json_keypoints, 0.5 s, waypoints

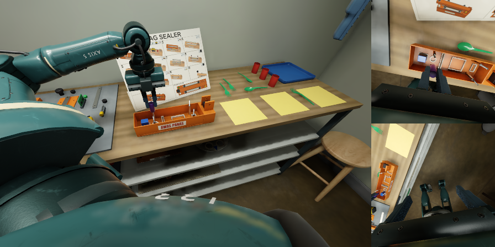R 411 -66 384, 0 0 -100, 0 -100 0, 110. L 359 376 121, 0 0 -100, 76 -65 0, 16. Base. Head 34 46. Camera 96 45 433, 57 39 -72, 57 -82 0
{"right": {"points": [411.3, -65.6, 504.4, 411.4, -0.5, 384.4, 411.3, -130.5, 384.4]}, "left": {"points": [358.5, 375.7, 240.8, 372.4, 363.8, 120.8, 344.7, 387.5, 120.8]}, "base": [0.0, 0.0, 0.000], "head": [0.601, 0.800]}

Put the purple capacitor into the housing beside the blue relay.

{"right": {"points": [411.5, -65.3, 504.3, 411.5, -0.3, 384.3, 411.5, -130.3, 384.3]}, "left": {"points": [358.6, 375.4, 181.8, 366.5, 368.9, 61.8, 351.3, 381.9, 61.8]}, "base": [0.0, -0.1, 0.000]}
